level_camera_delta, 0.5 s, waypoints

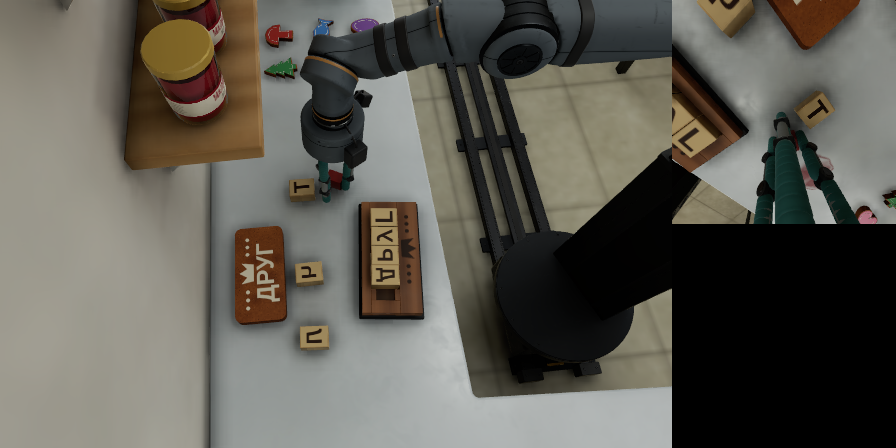R -27 813 443, -4 100 -8, -99 -5 -12, 37. Base. Camera 839, -2 91 41, 100 2 0

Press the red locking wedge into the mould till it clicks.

R501459496500500500487 B500500500
